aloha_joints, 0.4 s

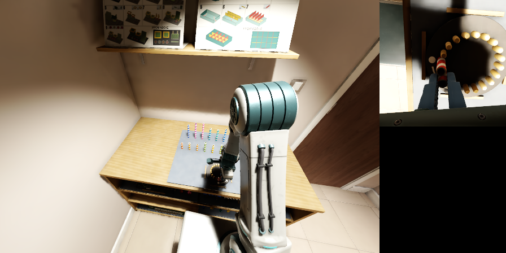R joints -26 25 -17 139 22 18 68, 383 53 865, 1 -1 -100, 98 20 0, 12. Torso joints 530. Base. Camera 6 167 1549, 73 15 -66, 20 -98 0
[-0.448, 0.437, -0.305, 2.429, 0.377, 0.310, 1.185, 0.11, 0.530, 0.000, 0.000, 0.000]

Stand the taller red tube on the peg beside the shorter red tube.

[-0.440, 0.437, -0.299, 2.429, 0.381, 0.310, 1.180, 0.20, 0.530, 0.000, 0.000, -0.001]
